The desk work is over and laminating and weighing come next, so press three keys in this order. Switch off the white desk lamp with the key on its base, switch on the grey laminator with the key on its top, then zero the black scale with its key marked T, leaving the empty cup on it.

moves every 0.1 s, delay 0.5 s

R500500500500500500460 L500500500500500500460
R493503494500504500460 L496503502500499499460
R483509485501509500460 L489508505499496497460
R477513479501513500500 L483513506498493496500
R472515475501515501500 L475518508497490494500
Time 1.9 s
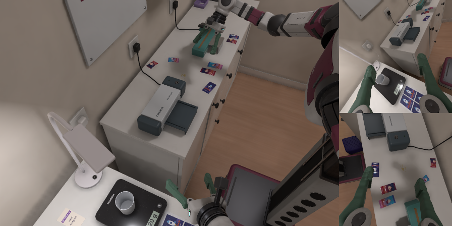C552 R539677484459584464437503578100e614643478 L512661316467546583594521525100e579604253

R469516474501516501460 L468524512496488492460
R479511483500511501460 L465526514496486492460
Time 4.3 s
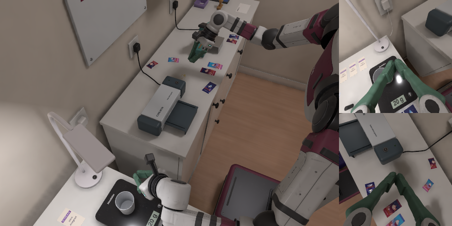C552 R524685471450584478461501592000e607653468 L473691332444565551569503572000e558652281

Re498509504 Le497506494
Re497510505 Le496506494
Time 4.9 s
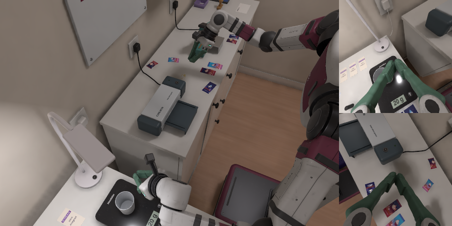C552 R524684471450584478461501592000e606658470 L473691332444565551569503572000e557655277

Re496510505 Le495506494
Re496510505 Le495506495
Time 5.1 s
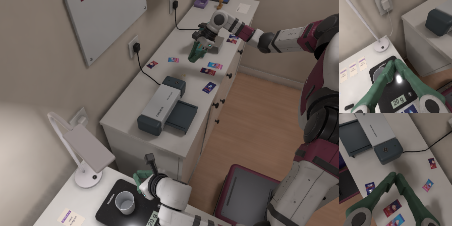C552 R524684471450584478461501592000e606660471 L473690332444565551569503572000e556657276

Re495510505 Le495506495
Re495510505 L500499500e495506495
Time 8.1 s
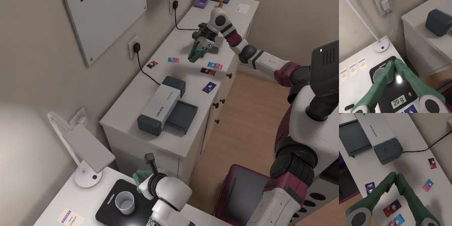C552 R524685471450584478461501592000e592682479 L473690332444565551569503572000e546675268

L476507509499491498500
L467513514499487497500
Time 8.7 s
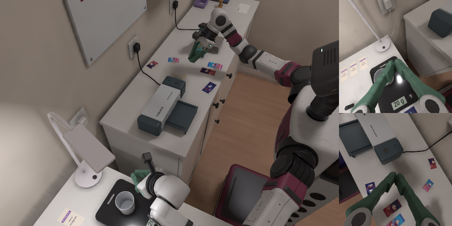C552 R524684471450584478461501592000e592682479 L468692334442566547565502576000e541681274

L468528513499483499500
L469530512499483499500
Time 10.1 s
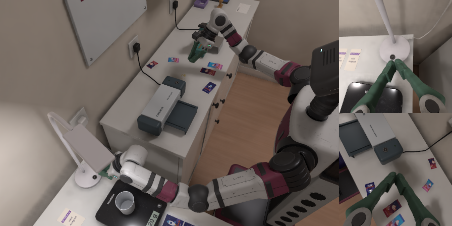C552 R524685471450584478461501592000e592682479 L434719348432572509514500599000e523695315

L489515499
L497514500
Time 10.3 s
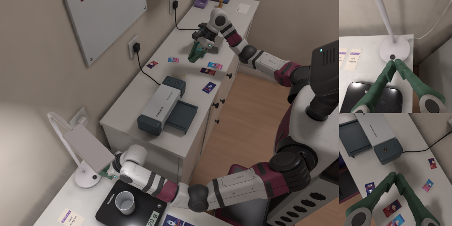C552 R524685471450584478461501592000e592682479 L433719348432572509514500599000e523695315

L500510500
L500506499
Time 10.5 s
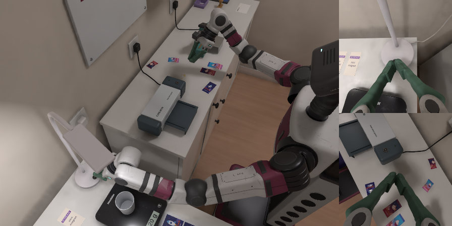C552 R524685471450584478461501592000e592682479 L426722347432573509514500599000e520689320

L500497499
L501486499
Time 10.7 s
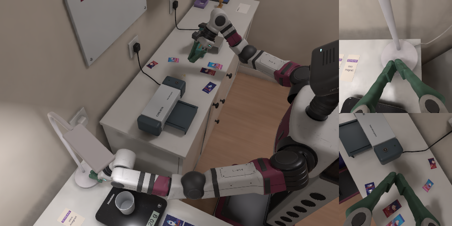C552 R524685471450584478461501592000e592682479 L424725347432573509514500599000e518686323

L505478499
L511477498
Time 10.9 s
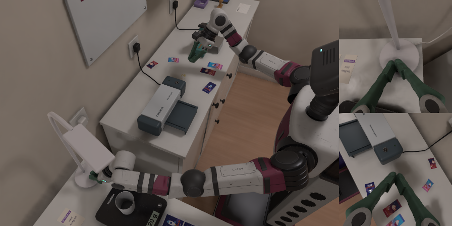C552 R524685471450584478461501592000e592682479 L423726347431572510514500599000e519686323

L509485499
hold
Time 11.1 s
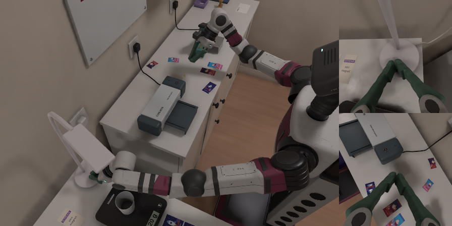C552 R524684471450584478461501592000e592682479 L424726347431572510514500599000e519686324

hold
hold
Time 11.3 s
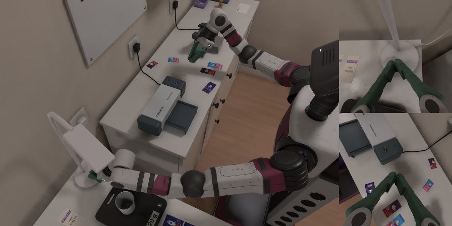C552 R524685471450584478461501592000e592682479 L424723347432572509514500599000e519686323

R486502485500508501500 L514496503500499499500
R471506471500516503500 L530493507500498498500
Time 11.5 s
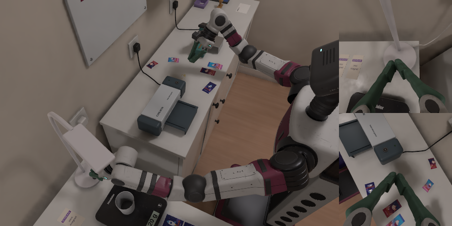C552 R524685471450584478461501592000e592682479 L426718347431572509514500599000e519688320

R466516469500518503500 L541493505500498497500
R470523475499517503500 L548493503500497496500
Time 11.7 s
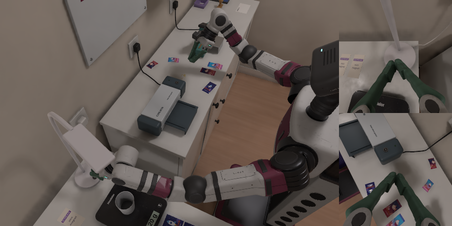C552 R524685471450584478461501592000e592682479 L427718347431572509514500599000e519688319

R483517487499511503500 L552492501500497496500
L553493497500497496500
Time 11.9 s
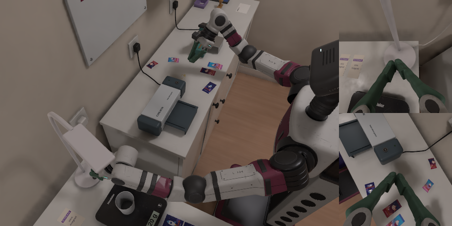C552 R522685469449584481466501594000e590683478 L429717348432573509513500599000e520690318

R501500501 L553495492500497496500
L552497487500497496500
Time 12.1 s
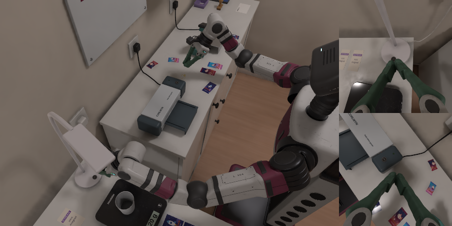C552 R516687463446583486475500597000e587684475 L435716349433573508512500599000e521693316

L550500482500496495500
L549502478500496495500
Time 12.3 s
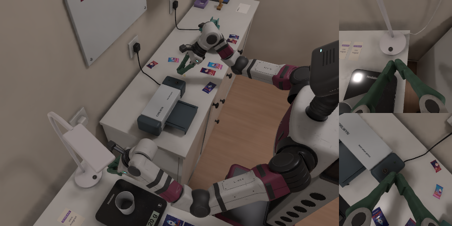C552 R509693458443581493488500599000e582691468 L449714349434575506509500600000e525699309

L546504474500497495500
L543507469499497496500
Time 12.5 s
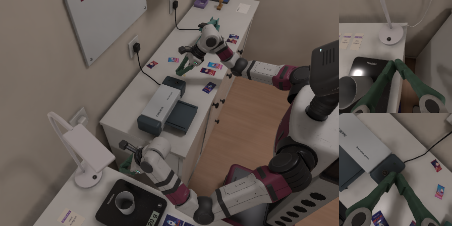C552 R509693458442581493488500599000e582691468 L458712348436576505507500600000e527700307

L537512463499496496500
L530516461500496495500
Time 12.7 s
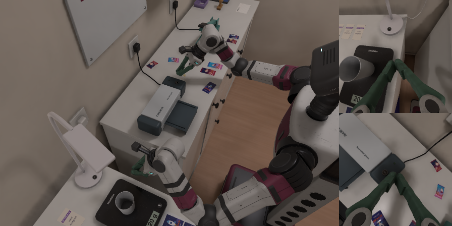C552 R509693458442581493488500599000e582691468 L472712343438578503504499600000e531701297

L520515468
L511511477500498497500
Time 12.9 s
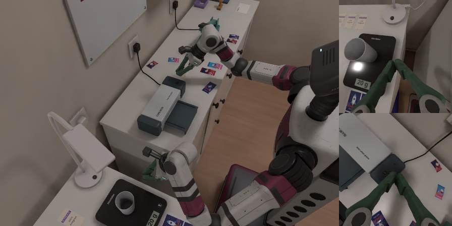C552 R509693458442581493488501599000e582691468 L480712340439579502502499600000e532700293

L504506488
hold
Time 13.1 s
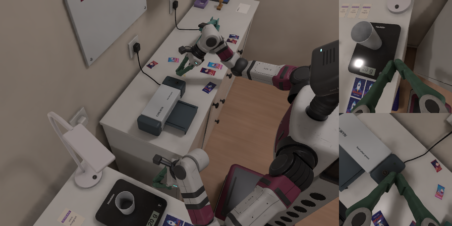C552 R509693458442581493488501599000e582691468 L489714332441581500500500600000e537696284

hold
hold
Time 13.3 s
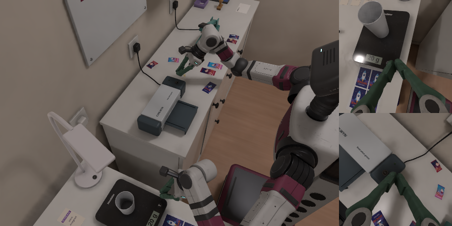C552 R509693458442581493488501599000e582691468 L494718324443582498497500600000e544688273

R496501492
R492503484
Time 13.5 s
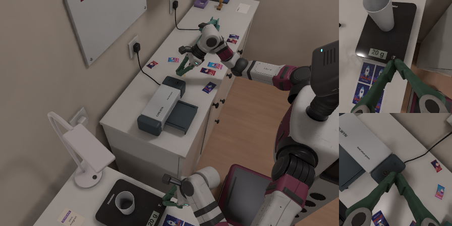C552 R509693458442581493488500599000e582691468 L496720320445583498496500600000e549682267

R492506482
R493509486 L500500500
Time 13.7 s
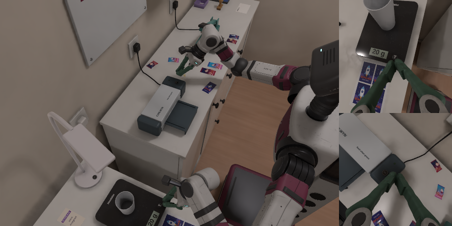C552 R509693458442581493488500599000e582691468 L496720319445583498496500600000e550681266

R496512493
R499513498
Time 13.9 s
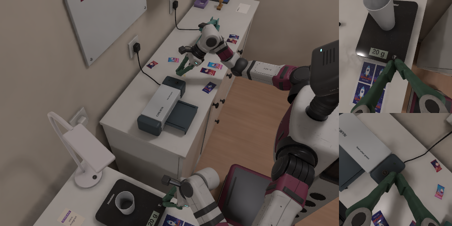C552 R509693457442581493488500599000e582691467 L496720320445583498496500600000e550681266

R501509500500500500500
hold
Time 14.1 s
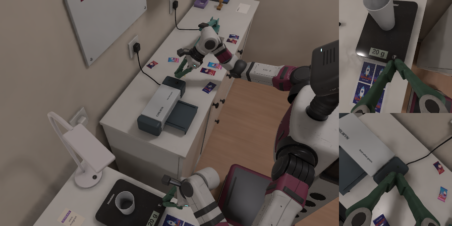C552 R507694453442581493488500599000e580693464 L496720319445584498496500600000e550681266

R500496500
R501486500
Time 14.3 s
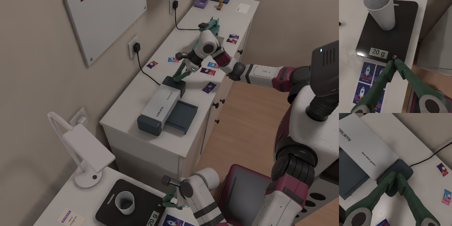C552 R506696451442581493488500599000e579693463 L496720319445584498496500600000e550681266

R505477501
R510476501
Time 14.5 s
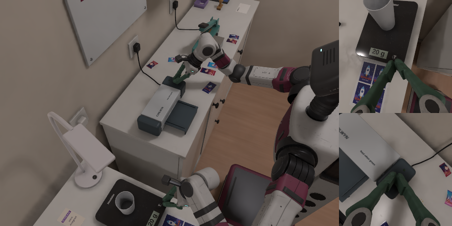C552 R506698451442581493488500599000e580696462 L496720320445583498496500600000e550681266

R507484501
R502495500
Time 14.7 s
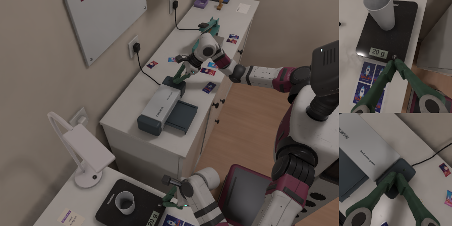C552 R506698451442581493488500599000e580695462 L496720320445583498496500600000e550681266

hold
hold
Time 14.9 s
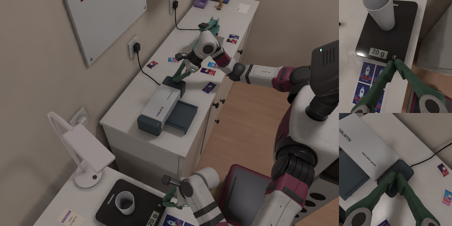C552 R506694451442581493488500599000e579694462 L496720320445584498496500600000e550681266

hold
hold
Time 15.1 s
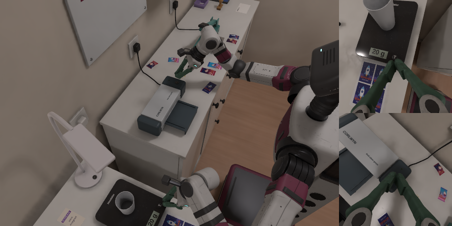C552 R508689451442581493488500599000e579689464 L496720319445583498496500600000e550681266

hold
hold
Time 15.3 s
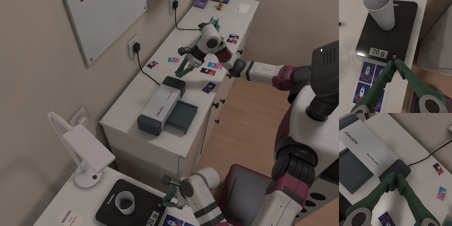C552 R508689451442581493488500599000e579689464 L496720320445583498496500600000e550681266

hold
hold
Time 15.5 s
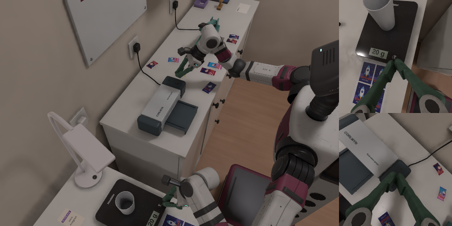C552 R508689451442581493488500599000e579689464 L496720320445584498496500600000e550681266

hold
L491502499
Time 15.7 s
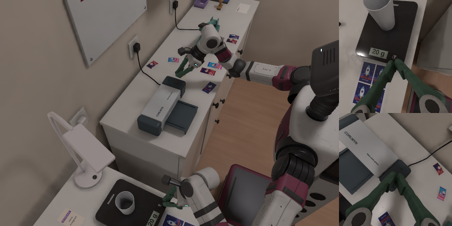C552 R508689451442581493488500599000e579689464 L496720320445583498496500600000e550681266

L483504498
R500500500 L482507498
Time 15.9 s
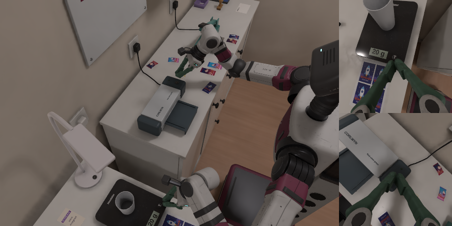C552 R508689451442581493488500599000e579689464 L496720320445584498496500600000e550681266

L485510499
L492512500
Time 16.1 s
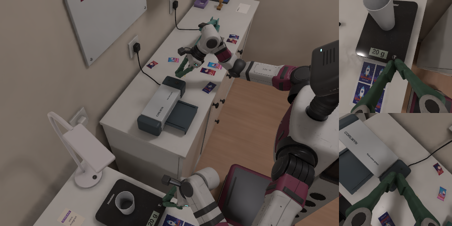C552 R508689451442581493488500599000e579689464 L496720320445584498496500600000e550681266

L498512500
L500510500
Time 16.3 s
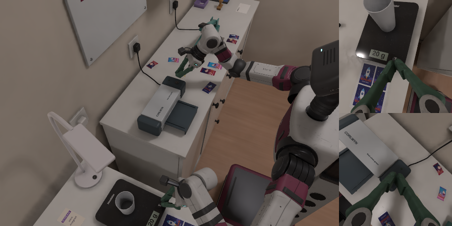C552 R508689451442581493488500599000e579689464 L492721319445584498496500600000e549684268

L500504500
L500495500
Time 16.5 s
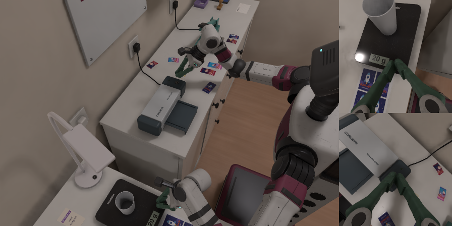C552 R508689451442581493488500599000e579689464 L489723319445584498496500600000e548685268

L501485500
L505477500
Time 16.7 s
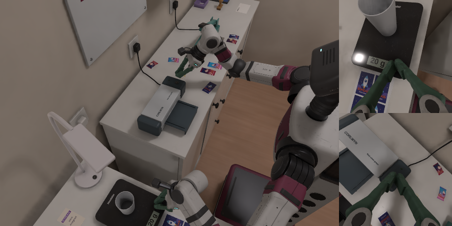C552 R508689451442581493488500599000e579689464 L488726319445584498496500600000e548690270

L509475500
L507484501
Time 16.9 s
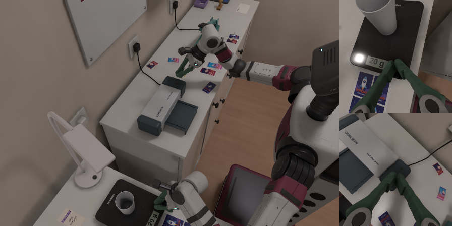C552 R509689451442581493488500599000e579689464 L488726319444583497496500600000e549690270

hold
hold
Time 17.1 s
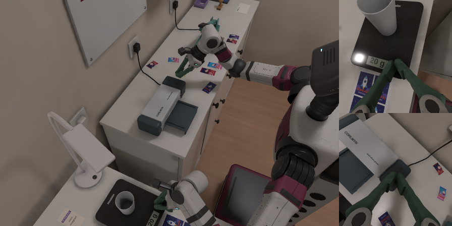C552 R508689451442581493488500599000e579690464 L488723319445583498496500600000e548688269

hold
hold
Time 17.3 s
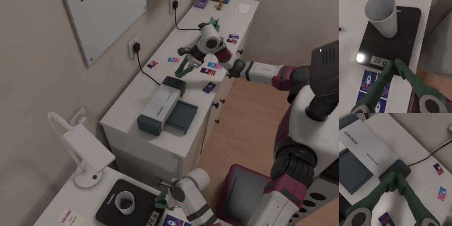C552 R508689451442581493488500599000e579689464 L490718319445583498496500600000e548682268

hold
hold
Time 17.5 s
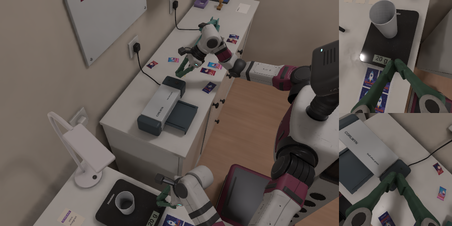C552 R508689451442581493488500599000e579689464 L491717319445583498496500600000e547681268

R502490503500500501540 L503491500500500500540
R505480507500500502540 L506481500500501500540
